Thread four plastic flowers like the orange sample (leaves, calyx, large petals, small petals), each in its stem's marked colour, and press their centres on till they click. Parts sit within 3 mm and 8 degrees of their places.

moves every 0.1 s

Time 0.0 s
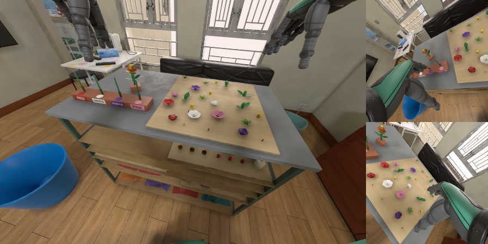C543 R564518335500600500484500599096t515488623i521606624m504606625r487607622l472604602e618522266 L454518330500600499516499401096t515512623i521394624m504394625r487393622l472396602e396507260 E490530

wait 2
Li501500500r500511501l500502501
Li502500500m501500500r500542494l502524507
Li502500500m502500500r502563467l506554496
Lr503550448l507561468
Ll505538455
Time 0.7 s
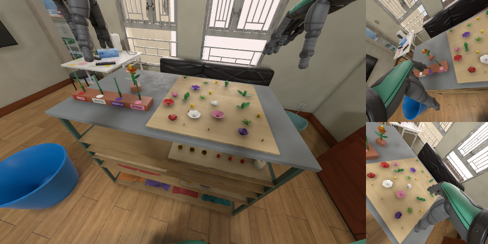C543 R564518335500600500484500599096t515488623i521606624m504606625r487607622l472604602e618522266 L454518330500600499516499401096t515512623i523394624m506394625r489457590l477451597e396507260 E490530

Ll501511465
Ll500500486
Lr500500495l501500495
Ll501499497 B501500497
Ll500499497 B504499488
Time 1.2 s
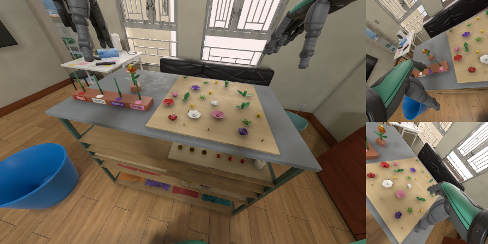C543 R564518335500600500484500599096t515488623i521606624m504606625r487607622l472604602e618522266 L454518330500600499516499401096t515512623i523394624m506394625r490460567l479462561e396507260 E490530

R500500500 L500500500l500499499 B509498475
B513498463
B517497452
B520496442
B524495433
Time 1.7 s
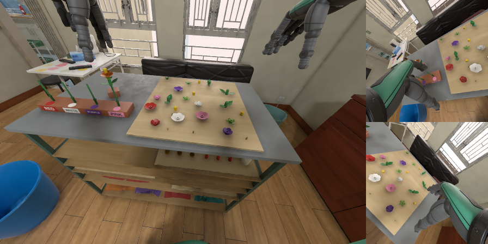C543 R564518335500600500484500599096t515488623i521606624m504606625r487607622l472604602e619522266 L454518330500600499516499401096t515512623i523394624m506394625r490460566l479461560e396507260 E490530

B526495426
B527494422
B527494420
B528493420
B527494421
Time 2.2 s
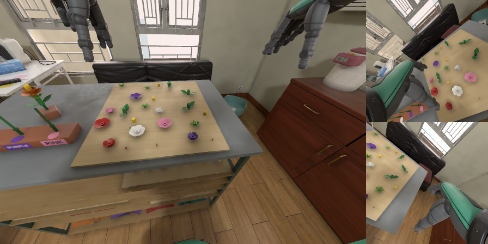C543 R564519335500600500484500599096t515488623i521606624m504606625r487607622l472604602e619522266 L454518330500600499516499401096t515512623i523394624m506394625r490460566l479461560e396507260 E490530

B526494425
B524495431
B521496439
B518497448
B514497459
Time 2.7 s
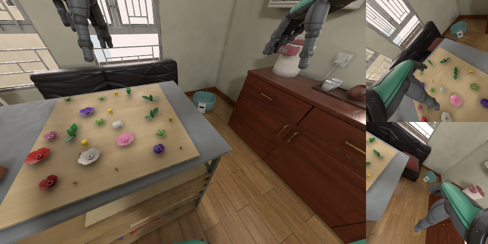C543 R564519335500600499484500599096t515488623i521606624m504606625r487607622l472604602e618522266 L454518330500600499516499401096t515512623i523394624m506394625r490460566l479461560e396506260 E490530

B510498470
B506499483
hold
hold
hold
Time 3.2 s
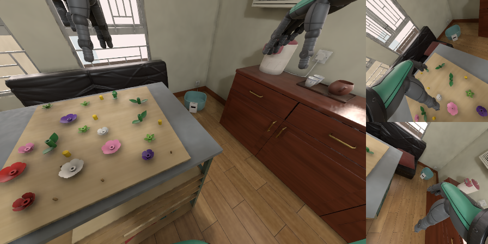C543 R564519335500600500484500599096t515488623i521606624m504606625r487607622l472604602e618522266 L454518330500600499516499401096t515512623i523394624m506394625r490460566l479461560e396507260 E490530

hold
hold
hold
hold
hold
E506500
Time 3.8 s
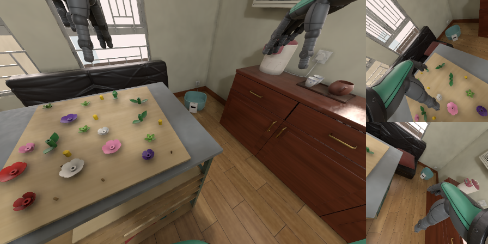C543 R564519335500600500484500599096t515488623i521606624m504606625r487607622l472604602e618522266 L454518330500600499516499401096t515512623i523394624m506394625r490460566l479461560e396507260 E490530

E527500
E559500
E595500
E623500
E638500
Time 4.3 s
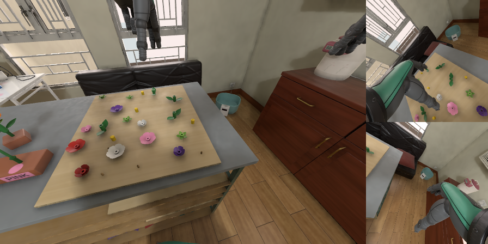C543 R593519310500600500515500599096t515488623i521606624m504606625r487607622l472604602e624522228 L487518339500600499484499401096t515512623i523394624m506394625r490460566l479461560e410507290 E509530

E638500
E623500
E594500
E557500
hold
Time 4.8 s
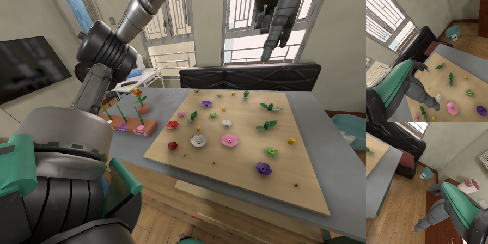C539 R623520245500600500567500574096t515488623i521606624m504606625r487607622l472604602e603523159 L551519328500600499432499426096t515512623i523394624m506394625r490460566l479461560e460508329 E543530

hold
hold
hold
hold
hold
L502509500500497500500t500497501i501506501m500503500
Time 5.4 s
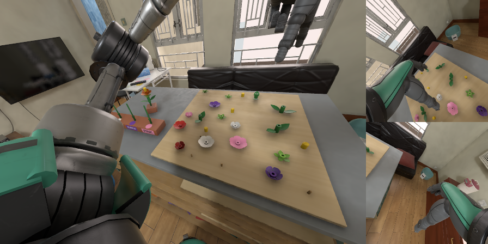C538 R624520240500600500570500572096t515488623i521606624m504606625r487607622l472604602e601523155 L554519326500600499430499429096t515512623i523395624m506394625r490460566l479461560e463508331 E545530

L506519501500492500500t500491501i501512501m500509500
L510531502501488500500t500488501i500514501m500512500
L513539503501485499500t500489500i500512500m500512500
L514545503501482499500t500489500i500511500m500512500
L515547504501481499500t500487500i500511500m500512500e518509500
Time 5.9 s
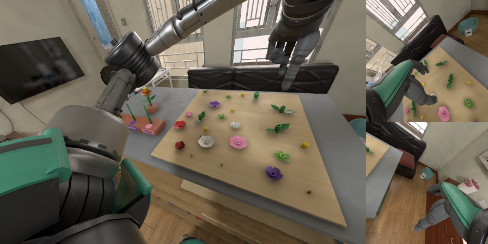C538 R624520240500600500570500572096t515488623i521606624m504606625r487607622l472604602e601523155 L560538327500600500451501413067t515496624i524415626m506412625r490460566l479461560e468512332 E545530

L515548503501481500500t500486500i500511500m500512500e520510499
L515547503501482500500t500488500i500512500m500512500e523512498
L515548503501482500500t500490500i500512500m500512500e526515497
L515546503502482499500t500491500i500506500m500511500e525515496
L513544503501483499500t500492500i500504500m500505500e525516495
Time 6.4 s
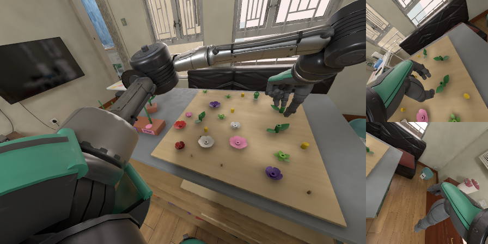C538 R624520240500600500570500572096t515488623i521606624m504606625r487607622l472604602e601523155 L568563329500600503481503402032t515478624i524431626m506430625r490460566l479461560e480519330 E545530

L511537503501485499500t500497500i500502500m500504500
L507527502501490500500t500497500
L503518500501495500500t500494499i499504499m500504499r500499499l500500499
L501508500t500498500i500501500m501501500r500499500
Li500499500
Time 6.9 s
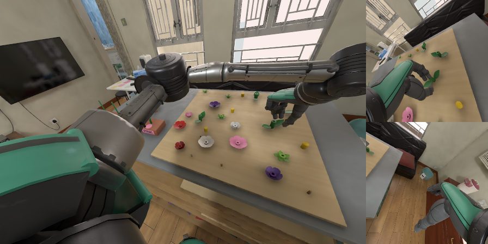C538 R624520240500600500570500572096t515488623i521606624m504606625r487607622l472604602e601523155 L571574330500600504494504400023t515472624i523434625m506434625r490460566l479461559e487525329 E545530

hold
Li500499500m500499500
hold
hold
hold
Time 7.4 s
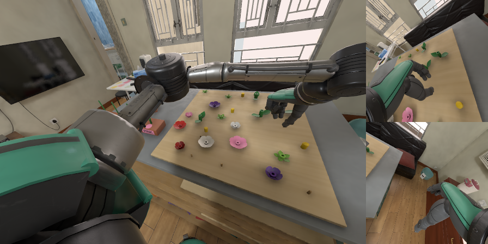C538 R624520240500600500570500572096t515488623i521606624m504606625r487607622l472604602e601523155 L571574330500600504494504400026t515473624i524433625m507432625r490459566l479461559e487525329 E545530

hold
hold
L499499509500498500500
L498498519500495500500
L497497532500492500500
L496497540500490500500
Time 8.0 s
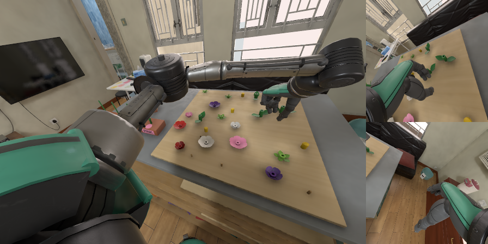C538 R624520240500600500570500572096t515488623i521606624m504606625r487607622l472604602e601523155 L570573339500600504502504400026t515473624i524433625m507432625r490459566l479461559e487525329 E545530

L495497543500490500500e497499501
L496499539500491500500e499498500
L497502528500493499500
L498505516500496500500
L499503507501498500500
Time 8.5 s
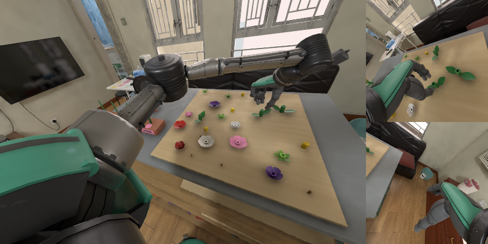C538 R624520240500600500570500572096t515488623i521606624m504606625r487607622l472604602e601523155 L568574354499600503514503401026t515473624i524433625m507432625r490459566l479461559e486525329 E545530

hold
hold
hold
hold
L500504500
L500507499
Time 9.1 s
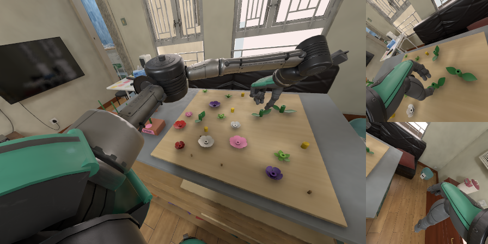C538 R624520240500600500570500572096t515488623i521606624m504606625r487607622l472604602e601523155 L569574354499600504515504401026t515473624i524433625m507432625r490459566l479461559e486525329 E545530

L500509499499500500500
L500509499
L500510499
L500510499
L500508500
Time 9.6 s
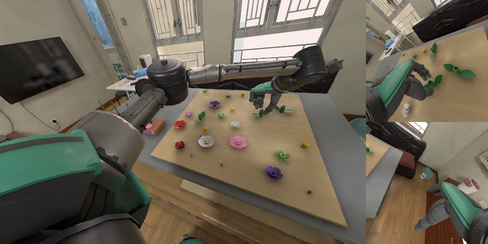C538 R624520240500600500570500572096t515488623i521606624m504606625r487607622l472604602e601523155 L569579354499600503515503401026t515473624i524433625m507432625r490459566l479461559e487528329 E545530

L500506500
L499503500
L499501500
L500500500
Lt500497500i500503500m500503500
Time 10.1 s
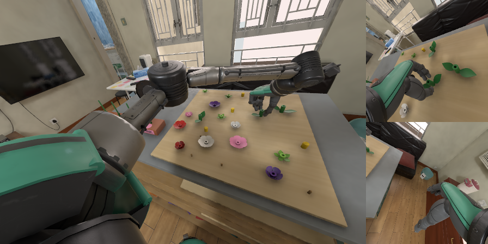C538 R624520240500600500570500572096t515488623i521606624m504606625r487607622l472604602e601523155 L569581354499600503515503401026t515473624i524433625m507432625r490459566l479461559e487529329 E545530

Lt500495500i500505500m500505500
Lt500495500i500505500m500505500
Lt500495500i500505500m500505500
Lt500496500i500505500m500505500
Lt500496500i500505500m500505500
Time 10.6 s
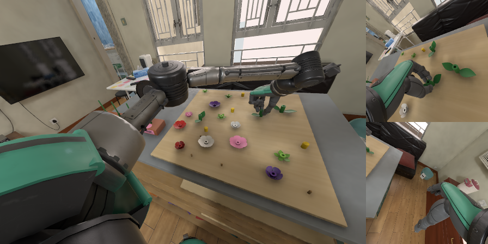C538 R624520240500600500570500572096t515488623i521606624m504606625r487607622l472604602e601523155 L569581354499600503515503401011t515466625i524440626m507441625r490459566l479461559e487529329 E545530

Lt500495500i500506500m500505500
Lt500500499i500501500m500505500
Lt500497499i500502499m500501499
Lt500494498i499503499m500501499r500500498l500500499
Lr500500497l500500498
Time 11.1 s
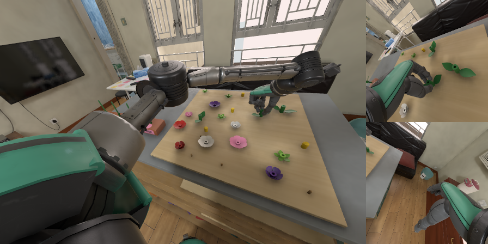C538 R624520240500600500570500572096t515488623i521606624m504606625r487607622l472604602e601523155 L569581354499600503515503401008t515466624i524442626m507443625r490459565l479461559e487529329 E545530

L499496500l500500497
L499492500t501495499m499502499r500500497
L500487500
L500485500r500499498l500499499
L500489500
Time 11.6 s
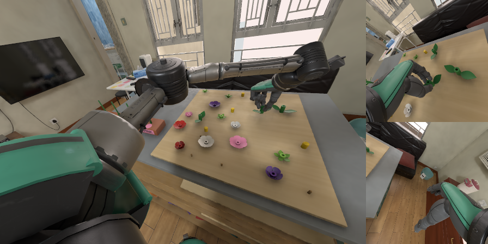C538 R624520240500600500570500572096t515488623i521606624m504606625r487607622l472604602e601523155 L569576354499600503515503401007t515465624i524442626m506443625r490459561l478460556e487527329 E545530

hold
hold
hold
L492496501500502499500
L483491503500503499500e480492507
L471488507500505499500
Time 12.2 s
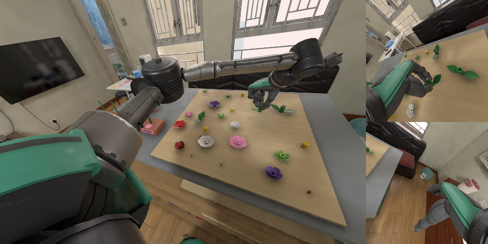C538 R624520240499600500570500572096t515488623i521606624m504606625r487607622l472604602e601523155 L565574355500600503513503401007t515465624i524442626m506443625r490458561l478460555e482526331 E545530

L461488509500508500500
L453488511500509500500
L450487511500510499500
L448487510500510499500
L448486509500511500500e438500497
